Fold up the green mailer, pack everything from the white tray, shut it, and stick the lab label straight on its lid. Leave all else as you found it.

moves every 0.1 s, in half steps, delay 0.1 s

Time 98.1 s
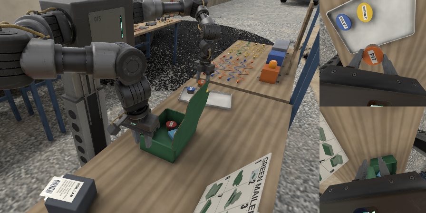C533 R490619375509598516414500550030e428538344 L566640524500600499564499423053e558543579

L430494397e524496391
L430500397e522494387
L430498399500502500500
L430498399
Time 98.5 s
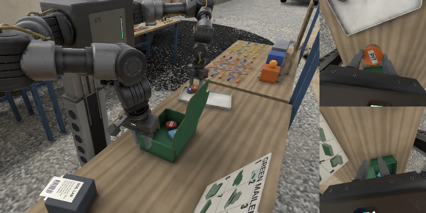C533 R490619375509598517414500550030e428538344 L552638504500600500564500423053e563542560

L430500399
L430498397
L430498397
L430500399e478504379
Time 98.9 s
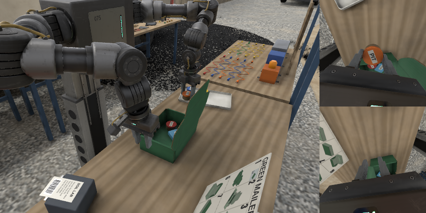C533 R490619375509598516414500550030e428537344 L539638484500600500563500423053e563543536

L430498399e470498379
L430498399
L430498399
L430500399
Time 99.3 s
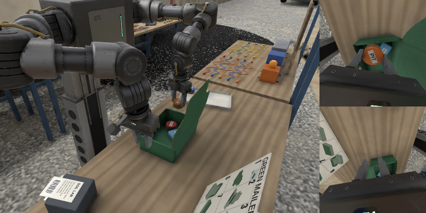C533 R490619375509598516414500550030e428537344 L525638464500600500563500423053e557544512

L432500400
L439518412
L449538428
L470562457e464546453
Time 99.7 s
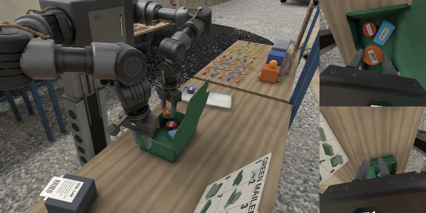C533 R490619375509598517414500550030e428537344 L511642444500600500563501423053e544549489

L487578480e477552475
L500586498
L502584502
L500574502
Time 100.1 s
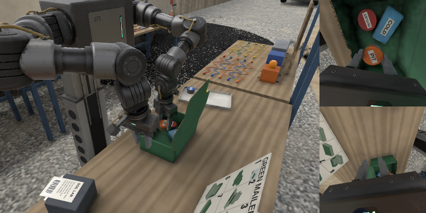C533 R490619375509598517414500550030e428537344 L510655442499600500563500423053e541556486

L500560502
L500544500
L500536502500500500514
L500520500500500500509
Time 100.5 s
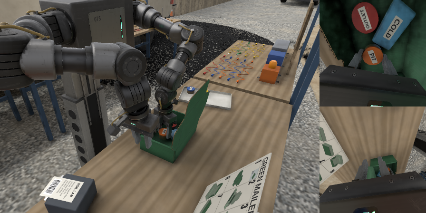C533 R490619375509598517414500550030e428537344 L510667442500600500563500423057e539567486

hold
hold
hold
hold
L500476500
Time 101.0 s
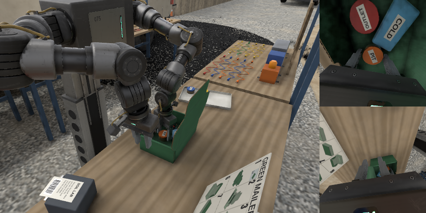C533 R490619375509598517414500550030e428538344 L510669442500600500563500423062e539568485

L500448500
L500414500e516434501
L502396504
L509392520500498500500
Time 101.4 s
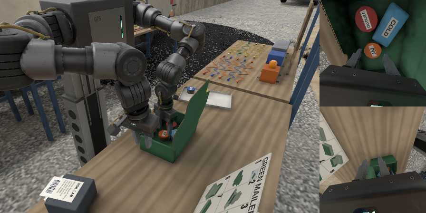C533 R490619375509598517414500550030e428538344 L510657442500600500563500423062e540562486

L520406543500498500504
L535440575500496500500
L546472598500494500500
L552494612502492502500e558488600
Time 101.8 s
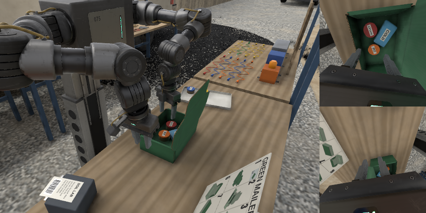C533 R490619375509598517414500550030e428538344 L514642451500600499565499424066e547549493

L552498612502492502505e552488604
L552498610502492500500
L550498612500492500504
L548498612500492500500
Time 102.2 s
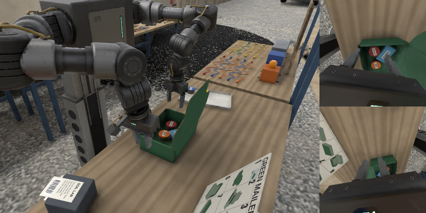C533 R490619375509598517414500550030e428538344 L524641473500600500569500428075e558547513

L548500614500492500500
L546500614502494500500e517492623
L546502614502492500500e509492628
L542500613502492500500e501494636
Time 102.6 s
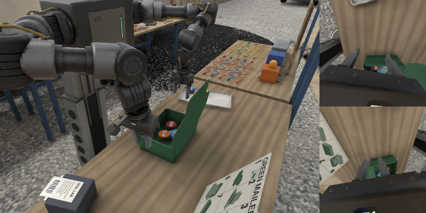C533 R490619375509598517414500550030e428538344 L534641495500600499572500431075e563546538

L540500613500492500500e491500638
L538502619500494500500e479496641
L538504619500494500500e469496637
L536506619500492500500e459506636
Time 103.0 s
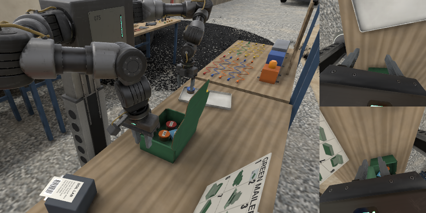C533 R490619375509598517414500550030e428537344 L542641517500600499576500434075e562545565

L536502615500492500500e449504632
L536506615502492500500
L538510613502492500500
L538528605500492500500
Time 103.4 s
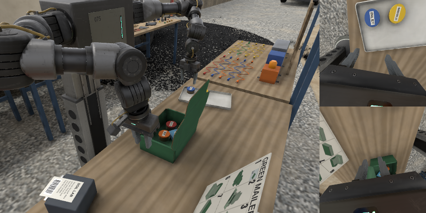C533 R490619375509598517414500550030e428538344 L549642539500600500579500439075e553546591

L539546593500494500500
L535556573
L526548549502498498500
L515530525
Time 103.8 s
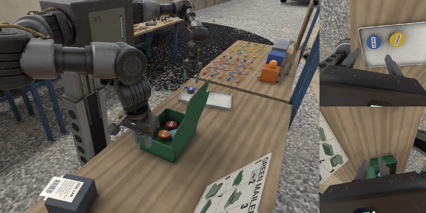C533 R490619375509598516414500550030e428538344 L556651556499600499581500441075e543550606

L504512508500498498500
hold
hold
hold
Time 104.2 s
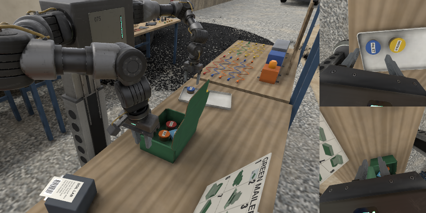C533 R490619375509598517414500550030e428538344 L557653558500600500582500442075e542551607

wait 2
L502498498
L500498496
L500500498
hold
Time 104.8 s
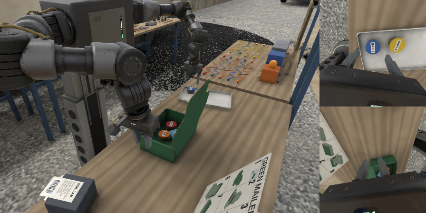C533 R490619375509598516414500550030e428538344 L558653558500600500582500442075e542551607

hold
hold
L500520502
L502542502
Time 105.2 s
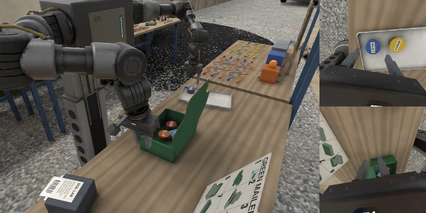C533 R490619375509598516414500550030e428538344 L557654558500600500582500442075e542551607

L502558502
L502560500
L500552500
L498542500
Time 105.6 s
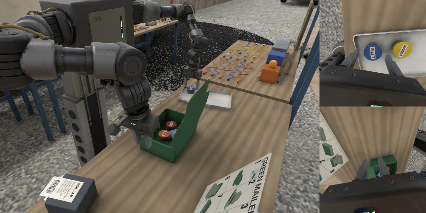C533 R490619375509598516414500550030e428538344 L558666558500600500582500442075e544556603

L500522500
L500510500500500500500
L500500500
L498500500500500500466
hold
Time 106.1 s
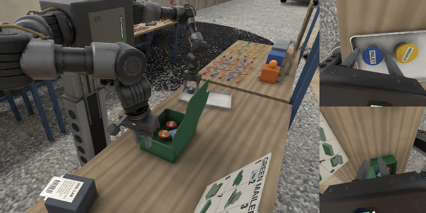C533 R490619375509598516414500550030e428538344 L558669558500600500582500442075e545558602

hold
hold
hold
hold
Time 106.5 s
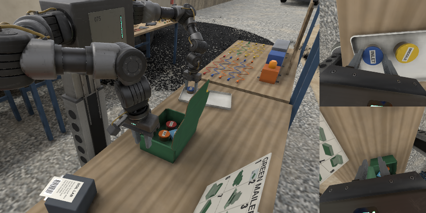C533 R490619375509598516414500550030e428538344 L558669558500600500582500442054e545558602

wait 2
L500476500
L500448500
L502414500
L498398498
L495388484
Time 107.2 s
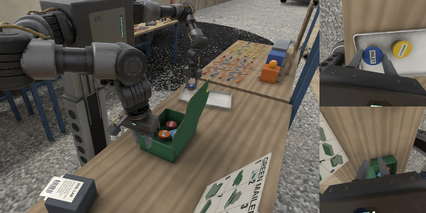C533 R490619375509598516414500550030e428538344 L558660558500600500582500442054e543554606

L489394464
L480422433
L472456405500498502500
Re500502500 L468482387e568486401
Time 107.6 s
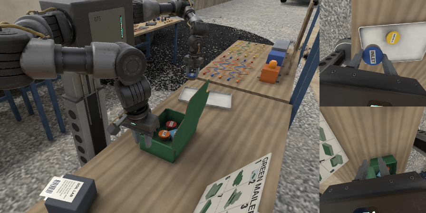C533 R490619375509598516414500550030e428538344 L556641552501600499582499442054e543548606

L464494383500498502500
L464498383500498500500
L462500385
L462498383500498500500e547488362
